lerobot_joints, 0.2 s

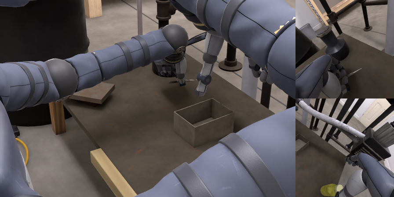R joints 115 11 -81 100 -102 98 -93, 493 52 308, 0 0 -100, 100 0 0, 96, tips 15 -12 123, 21 106 124, 4 106 125, -13 107 122, -28 104 102. L joints 58 40 -37 54 17 -77 80, 697 539 25, 19 -2 -98, -26 -97 -3, 0, tips 18 -36 106, 19 -52 108, 6 -43 68, -10 -41 61, -21 -41 55. Torso joints 13. Camera 46 -516 683, 40 77 -50, 88 -47 -2
{"right_j1.pos": 114.6, "right_j2.pos": 11.1, "right_j3.pos": -81.1, "right_j4.pos": 99.6, "right_j5.pos": -102.4, "right_j6.pos": 98.2, "right_j7.pos": -93.5, "right_grip.pos": 100, "right_thumb_x.pos": 14.9, "right_thumb_y.pos": -12.0, "right_thumb_z.pos": 123.1, "right_index_x.pos": 21.1, "right_index_y.pos": 105.6, "right_index_z.pos": 124.2, "right_middle_x.pos": 3.9, "right_middle_y.pos": 106.3, "right_middle_z.pos": 125.3, "right_ring_x.pos": -12.6, "right_ring_y.pos": 106.7, "right_ring_z.pos": 121.6, "right_little_x.pos": -28.2, "right_little_y.pos": 104.3, "right_little_z.pos": 102.2, "left_j1.pos": 58.1, "left_j2.pos": 39.9, "left_j3.pos": -36.9, "left_j4.pos": 53.7, "left_j5.pos": 16.8, "left_j6.pos": -77.3, "left_j7.pos": 80.0, "left_grip.pos": 0, "left_thumb_x.pos": 17.5, "left_thumb_y.pos": -36.4, "left_thumb_z.pos": 105.9, "left_index_x.pos": 19.1, "left_index_y.pos": -51.9, "left_index_z.pos": 107.7, "left_middle_x.pos": 6.2, "left_middle_y.pos": -43.4, "left_middle_z.pos": 68.1, "left_ring_x.pos": -9.7, "left_ring_y.pos": -41.2, "left_ring_z.pos": 60.7, "left_little_x.pos": -21.0, "left_little_y.pos": -40.6, "left_little_z.pos": 55.1, "t1.pos": 13.3}

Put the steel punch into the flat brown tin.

{"right_j1.pos": 114.6, "right_j2.pos": 11.1, "right_j3.pos": -81.1, "right_j4.pos": 99.6, "right_j5.pos": -102.4, "right_j6.pos": 98.2, "right_j7.pos": -93.5, "right_grip.pos": 100, "right_thumb_x.pos": 14.9, "right_thumb_y.pos": -12.0, "right_thumb_z.pos": 123.1, "right_index_x.pos": 21.1, "right_index_y.pos": 105.6, "right_index_z.pos": 124.3, "right_middle_x.pos": 3.9, "right_middle_y.pos": 106.3, "right_middle_z.pos": 125.3, "right_ring_x.pos": -12.6, "right_ring_y.pos": 106.7, "right_ring_z.pos": 121.6, "right_little_x.pos": -28.2, "right_little_y.pos": 104.3, "right_little_z.pos": 102.2, "left_j1.pos": 53.7, "left_j2.pos": 44.7, "left_j3.pos": -35.3, "left_j4.pos": 63.6, "left_j5.pos": 22.1, "left_j6.pos": -77.6, "left_j7.pos": 73.6, "left_grip.pos": 0, "left_thumb_x.pos": 18.1, "left_thumb_y.pos": -38.0, "left_thumb_z.pos": 105.4, "left_index_x.pos": 19.1, "left_index_y.pos": -50.5, "left_index_z.pos": 107.0, "left_middle_x.pos": 6.1, "left_middle_y.pos": -43.2, "left_middle_z.pos": 68.7, "left_ring_x.pos": -9.9, "left_ring_y.pos": -41.3, "left_ring_z.pos": 60.4, "left_little_x.pos": -20.6, "left_little_y.pos": -40.6, "left_little_z.pos": 55.1, "t1.pos": 13.4}
